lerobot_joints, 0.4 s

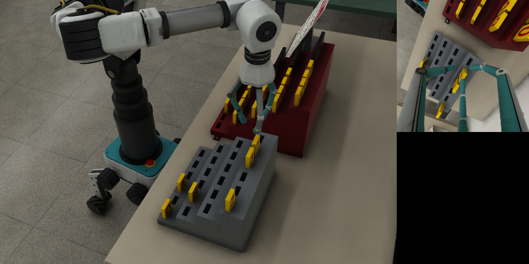R joints 125 37 -110 94 113 -87 43, 639 -194 1007, 0 1 -100, 99 15 0, 40, tips 0 -27 200, 23 13 200, -23 13 200. Torso joints 272. Base. Camera 985 -941 1772, -41 59 -70, 85 53 -5
{"j1.pos": 124.8, "j2.pos": 37.4, "j3.pos": -109.9, "j4.pos": 93.7, "j5.pos": 112.5, "j6.pos": -87.2, "j7.pos": 43.2, "grip.pos": 23, "thumb_x.pos": 0.0, "thumb_y.pos": -26.5, "thumb_z.pos": 199.8, "index_x.pos": 22.8, "index_y.pos": 13.4, "index_z.pos": 199.8, "middle_x.pos": -22.8, "middle_y.pos": 12.9, "middle_z.pos": 200.0, "t1.pos": 271.7, "forward.pos": 0.0, "left.pos": 0.0, "turn_left.pos": 0.0}

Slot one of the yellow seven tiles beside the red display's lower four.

{"j1.pos": 121.2, "j2.pos": 38.0, "j3.pos": -111.9, "j4.pos": 91.1, "j5.pos": 109.2, "j6.pos": -84.2, "j7.pos": 39.7, "grip.pos": 23, "thumb_x.pos": 0.0, "thumb_y.pos": -26.8, "thumb_z.pos": 199.8, "index_x.pos": 22.5, "index_y.pos": 13.4, "index_z.pos": 199.8, "middle_x.pos": -23.4, "middle_y.pos": 12.9, "middle_z.pos": 199.5, "t1.pos": 270.2, "forward.pos": 0.0, "left.pos": -0.2, "turn_left.pos": 0.0}
